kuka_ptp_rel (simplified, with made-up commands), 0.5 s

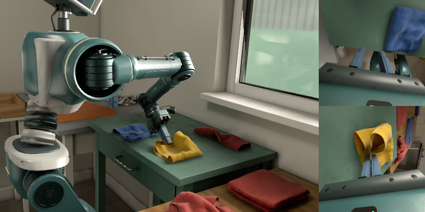R joints 92 -2 -125 87 -88 104 88, 391 -115 846, 1 -76 -65, 0 -65 76, 2. L joints 101 62 -106 136 90 -82 69, 315 214 932, 0 0 -100, -7 -100 0, 38. Torso joints 379. Base. Camera -340 -1106 1291, 55 80 -24, 83 -56 4

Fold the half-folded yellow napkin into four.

R: PTP_REL {A1 1.07, A2 1.14, A3 0.25, A4 1.49, A5 0.20, A6 0.24, A7 -0.08}
R: GRIP(20.3)
